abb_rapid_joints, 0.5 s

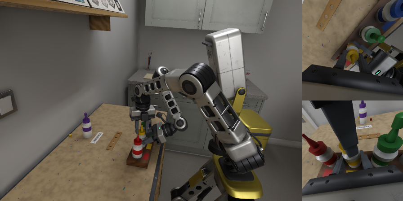R joints 115 8 -121 136 -141 93 -46, 403 -25 952, 88 5 -47, 6 -100 0, 42. L joints 144 -6 -136 89 -23 62 162, 404 -26 1007, 0 0 -100, -94 -35 0, 34. Torso joints 350. Base. Camera 362 685 1481, 1 -91 -40, -100 -4 6
T_ROB_R: MoveAbsJ [115.2,7.6,-120.6,135.8,-141.2,93.2,-45.6], vmax, fine, tool0;
T_ROB_R: g_MoveTo 42.0;
T_ROB_L: MoveAbsJ [144.0,-6.4,-136.0,88.5,-22.8,62.3,161.7], vmax, fine, tool0;
T_ROB_L: g_MoveTo 34.3;
Set_torso [350.1];
Set_base [0.0,0.0,0.0];

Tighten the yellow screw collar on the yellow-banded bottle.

T_ROB_R: MoveAbsJ [115.2,7.6,-120.6,135.7,-141.2,93.2,-45.7], vmax, fine, tool0;
T_ROB_R: g_MoveTo 38.9;
T_ROB_L: MoveAbsJ [140.0,-3.2,-131.2,88.8,-30.3,64.0,141.7], vmax, fine, tool0;
T_ROB_L: g_MoveTo 30.0;
